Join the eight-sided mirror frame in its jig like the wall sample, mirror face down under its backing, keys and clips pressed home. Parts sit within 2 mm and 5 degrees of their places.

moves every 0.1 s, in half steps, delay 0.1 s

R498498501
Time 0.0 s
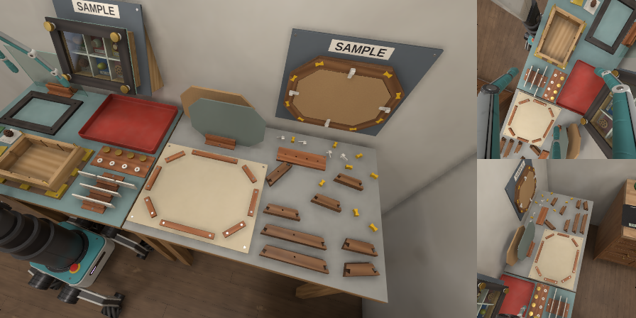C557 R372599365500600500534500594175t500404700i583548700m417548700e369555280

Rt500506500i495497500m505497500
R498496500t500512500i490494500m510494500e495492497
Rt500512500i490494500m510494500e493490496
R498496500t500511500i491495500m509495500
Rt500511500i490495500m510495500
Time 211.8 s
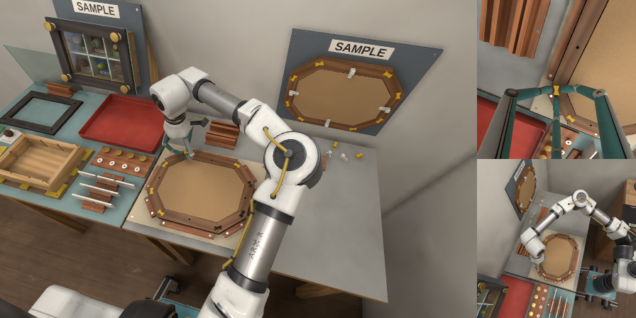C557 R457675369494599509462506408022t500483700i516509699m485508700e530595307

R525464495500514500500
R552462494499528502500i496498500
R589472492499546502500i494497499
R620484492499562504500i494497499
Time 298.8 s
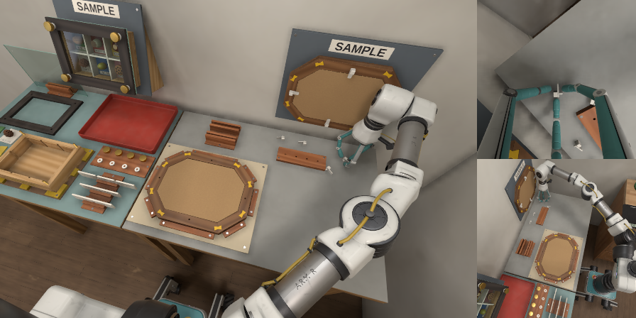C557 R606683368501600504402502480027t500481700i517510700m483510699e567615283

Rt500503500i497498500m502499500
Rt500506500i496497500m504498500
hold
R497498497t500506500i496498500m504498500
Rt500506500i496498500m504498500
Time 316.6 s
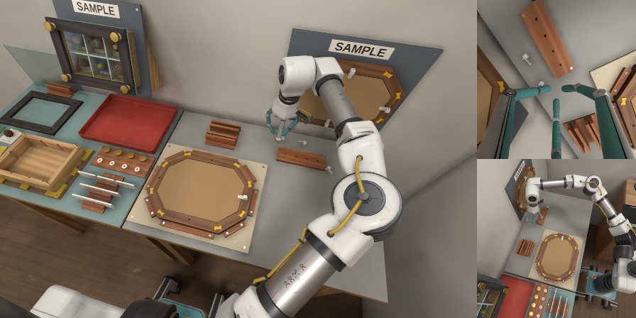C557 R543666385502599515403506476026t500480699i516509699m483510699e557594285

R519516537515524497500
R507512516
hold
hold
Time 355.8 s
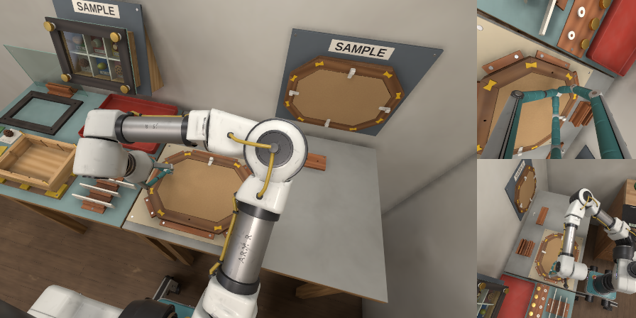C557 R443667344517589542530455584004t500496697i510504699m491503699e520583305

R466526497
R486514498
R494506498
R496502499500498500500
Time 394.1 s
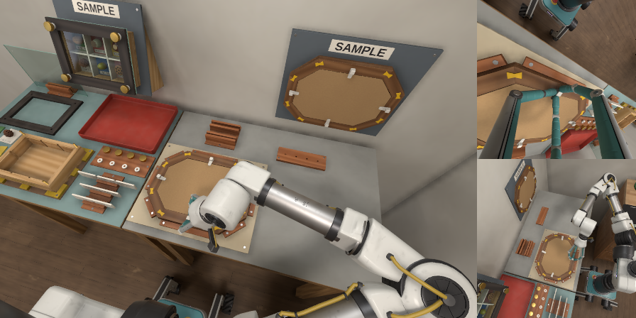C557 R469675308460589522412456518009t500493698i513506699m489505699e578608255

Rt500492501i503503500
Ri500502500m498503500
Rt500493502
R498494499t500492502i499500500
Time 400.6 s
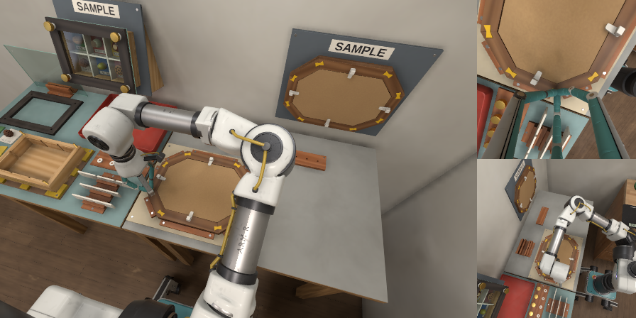C557 R433675332500600500463500407000t500497699i504504699m496504699e519595312

R499494502
R504484511
R508470525
R517462548t500506498i493495497m507495497
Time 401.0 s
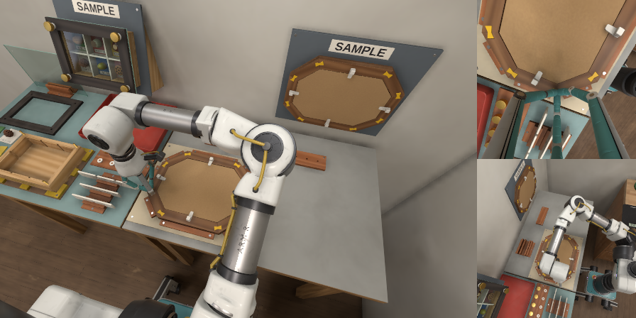C557 R433674333500600500463500407000t500497699i504504699m496504699e519594312

R522464566t500504498i496497498m504497498
R522482564m504497498
R517504548t500504498m504497498
R509516526
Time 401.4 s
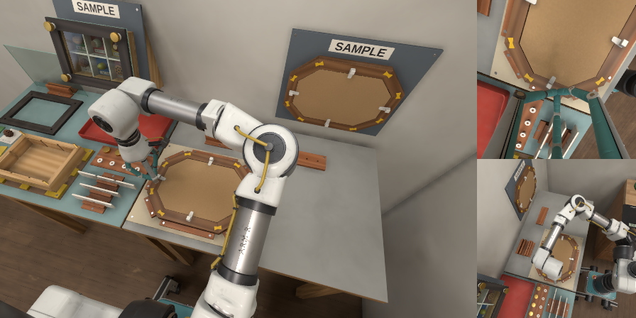C557 R437669342500600500463500407000t500496699i505504699m495504699e520594311

R501516511
R499514502
R497510500500496500500
R498506499500476500500e503508503
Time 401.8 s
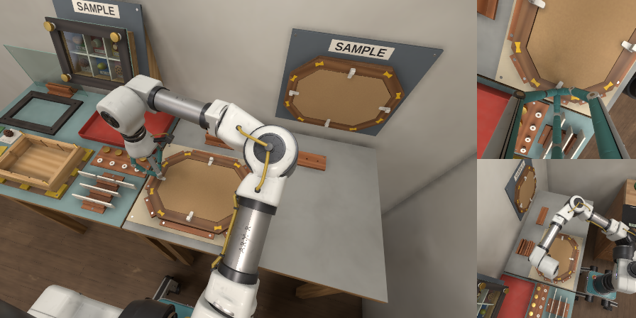C557 R438671345500600500463500407000t500496699i505504699m495504699e520596312

R498502499500458500500
R498500499500460500500
R497498497500474500500
R497492497
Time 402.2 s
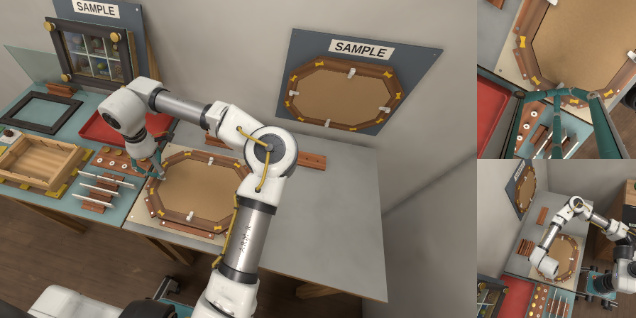C557 R438672345500600500478500402000t500496699i505504699m495504699e520597312

R494482498500500500500
R471470494500522500500
R450462491500542500500
R450470491501542498500
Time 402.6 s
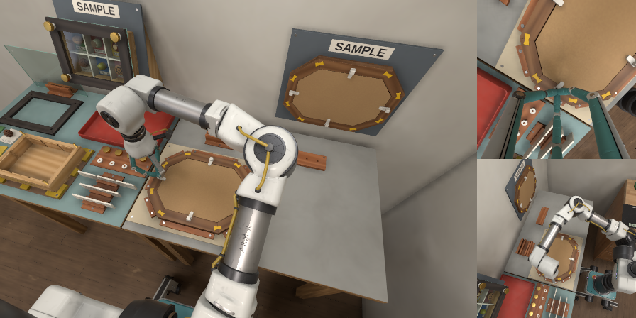C557 R437670345500600500480500402000t500496699i505504699m495504699e520596312

R465482494
hold
Ri496497498
hold
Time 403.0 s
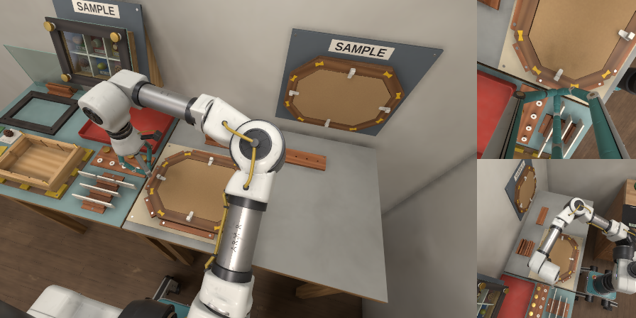C557 R431667344501600500463500407000t500496699i505504699m495504699e514593313

hold
R514500499
R530506502
R539516504
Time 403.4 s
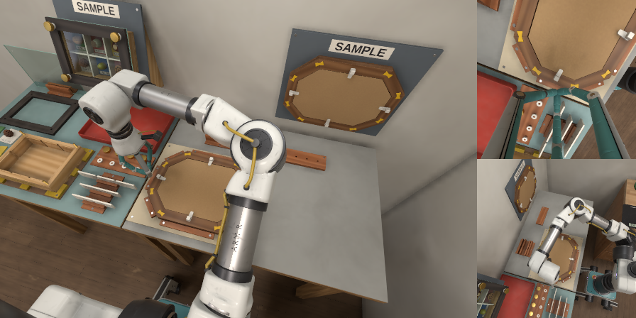C557 R432667344501600500463500407000t500496699i505504699m495504699e514593312

R534524503499498502500
R521526503
R510522501
R503516500
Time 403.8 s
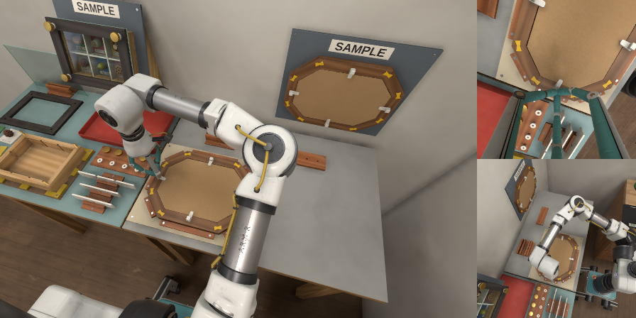C557 R437670345500600500463500407000t500496699i505504699m495504699e520595312

R498512499501494498500
R497506497501468498500
R497502497500440500500
R497500497500442500500t500506498i493495497m507496497
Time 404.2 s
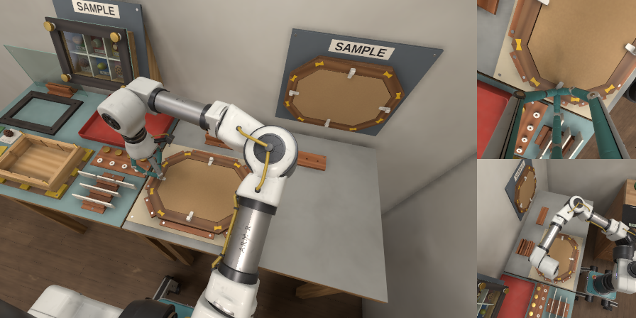C557 R438672345500600500471500404000t500496699i505504699m495504699e520597312

Rt500512495i486492494m513492494
R498492499t500514494i483489492m517490492
R494484498500500500500t500514494
R471470494500532500500t500514495m516489493e474476499
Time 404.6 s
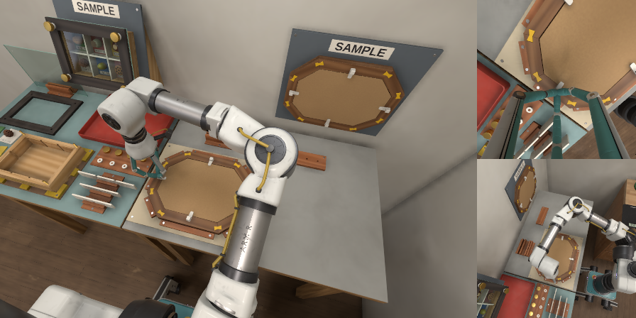C557 R438672345500600500492500400000t500497699i504504699m496504699e521599313

R450462491500560500500i483489492m517489492e453460499
R450468491501558498500e455468501
Re473484501
R485492495500516500500
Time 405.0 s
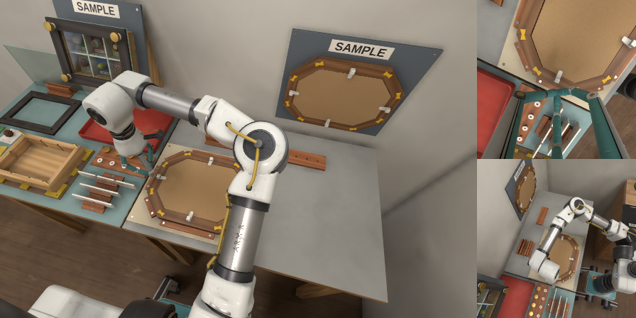C557 R432667344500600500467500406000t500497699i504504699m496504699e515594312

R496496499
Rt500511496i487491495m512491495
Rt500504499i496497499m504497499
hold
Rm504497498
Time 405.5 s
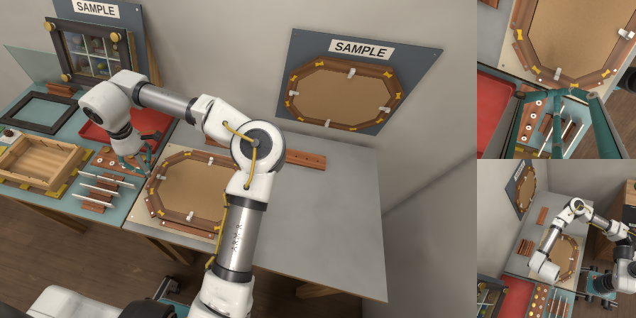C557 R431667344500600500463500407000t500496699i505504700m495504700e514593313

R501500498t500504498
R514502502
R529506503
R537516506
R536524504
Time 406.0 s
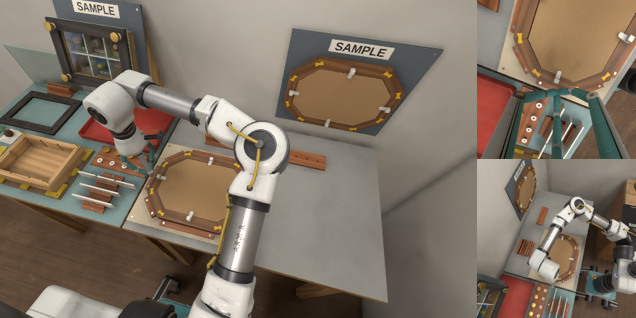C557 R434667344500600500463500407000t500496699i505504700m495504699e516593312

R523526504
R512522502
R503516500
R498512499501504498500
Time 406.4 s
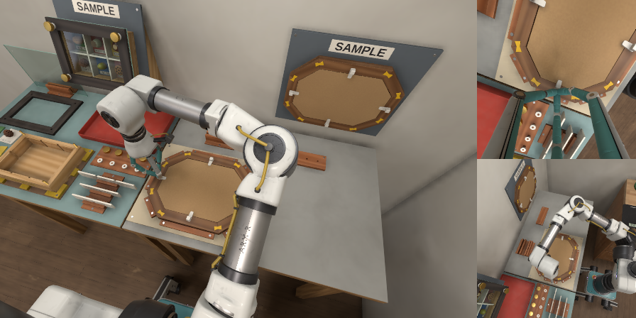C557 R438671345500600500463500407000t500496699i505504700m495504699e520596312

R497506497501522498500
R497502497500538500500
R498502499500536500500
hold
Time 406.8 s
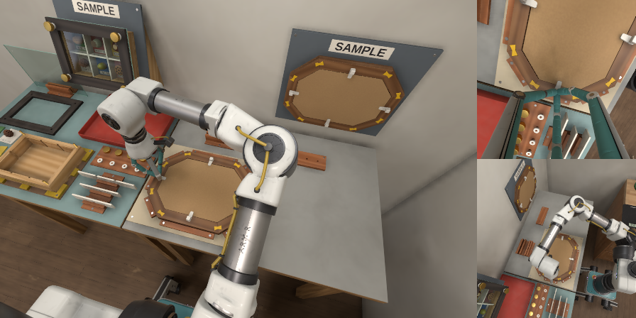C557 R438672345500600500453500412000t500496699i505504699m495504699e520596312

R498494499t500509497i490494496m510494496
R491486498500500500500t500515494i483490492m517490492
R470472495500482500500m517489492
R448462490500464500500i483489492
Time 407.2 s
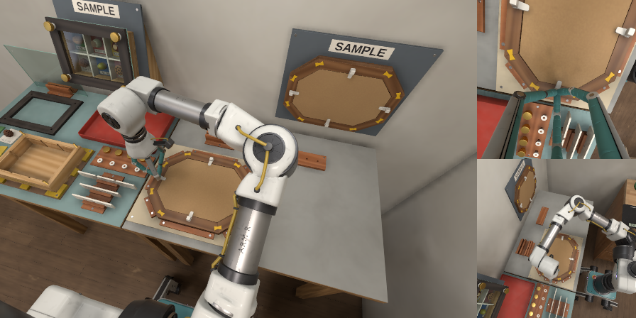C557 R438671345500600500448500415000t500497699i504504699m495504699e520595311

R451466490500464500500t500514495
hold
Rt500511496i488492494m512492494
Rt500504498i496497498m504497498
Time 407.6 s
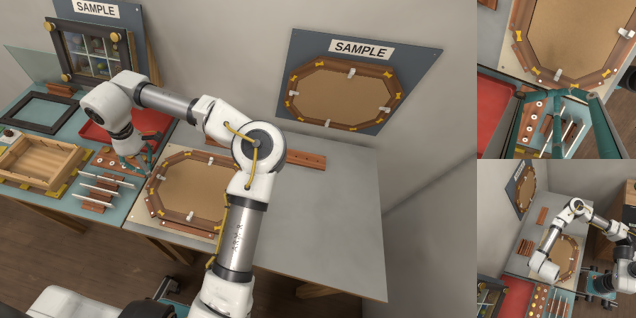C557 R431667344500600500462500407000t500497699i504504699m496504699e515594313

hold
Ri496497498
Rt500504499m504497498
hold
R500500500
R512502502
R527506505501500498500e522504495
R536514504e531504492
